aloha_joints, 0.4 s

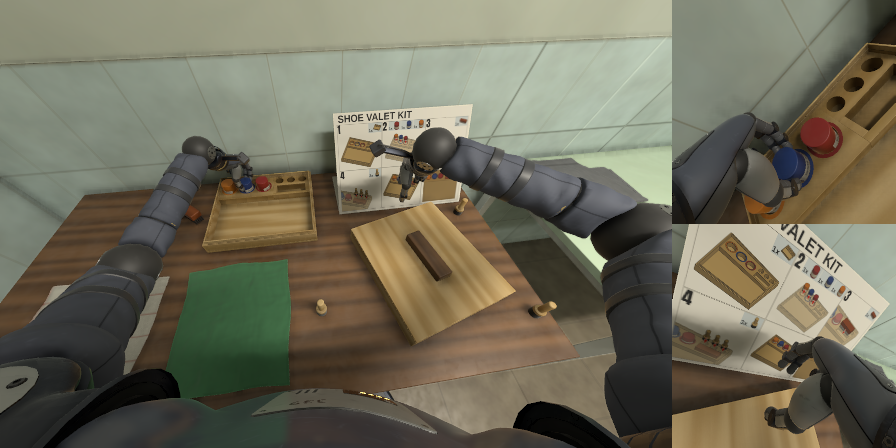R joints 77 38 -79 103 46 -84 73, 598 -150 154, 0 0 -100, 99 -17 0, 55, tips 15 12 124, 24 82 125, 6 82 125, -10 40 66, -22 39 59. L joints 47 34 -26 64 41 -64 2, 700 364 57, 1 0 -100, -100 6 -1, 35, tips 15 -19 124, 24 -69 125, 6 -68 125, -10 -43 56, -22 -41 51. Torso joints 680. Base. Head 4 52. Camera 124 5 585, 61 4 -79, 7 -100 0
[0.828, 0.585, -0.459, 1.113, 0.722, -1.114, 0.027, 0.36, 0.015, -0.019, 0.124, 0.024, -0.069, 0.125, 0.006, -0.068, 0.125, -0.010, -0.043, 0.056, -0.022, -0.041, 0.051, 1.347, 0.665, -1.378, 1.792, 0.794, -1.468, 1.280, 0.57, 0.015, 0.012, 0.124, 0.024, 0.082, 0.125, 0.006, 0.082, 0.125, -0.010, 0.040, 0.066, -0.022, 0.039, 0.059, 0.680, 0.000, 0.000, 0.000, 0.070, 0.907]

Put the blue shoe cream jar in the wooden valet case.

[0.854, 0.662, -0.422, 1.199, 0.811, -1.226, -0.035, 0.47, 0.015, -0.015, 0.124, 0.024, -0.075, 0.125, 0.006, -0.075, 0.126, -0.011, -0.043, 0.056, -0.021, -0.041, 0.052, 1.348, 0.664, -1.378, 1.792, 0.794, -1.470, 1.280, 0.57, 0.015, 0.012, 0.124, 0.024, 0.082, 0.125, 0.006, 0.081, 0.125, -0.010, 0.040, 0.066, -0.022, 0.039, 0.059, 0.680, 0.000, 0.000, 0.000, 0.069, 0.907]
